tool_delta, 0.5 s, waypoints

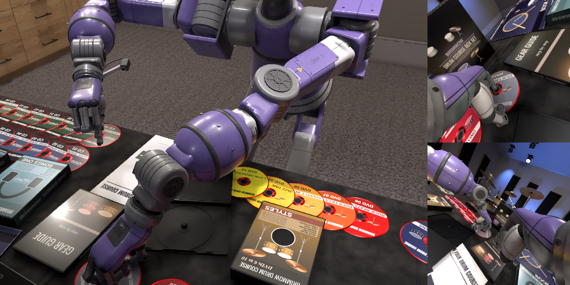R -249 441 650, 13 89 -44, 6 -45 -89, 0, tips 21 44 80, 18 48 125, 6 44 74, -10 40 66. L -175 588 421, 2 100 2, 79 -3 61, 23, tips 17 -20 107, 17 -73 107, 6 -44 74, -10 -40 66. Camera 585, 0 57 82, 100 0 0

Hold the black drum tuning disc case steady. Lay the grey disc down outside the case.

R500500500t500500500i500500500m499500500r500500500 L500500496500500500515t498507504i497484507m500500500r500500500
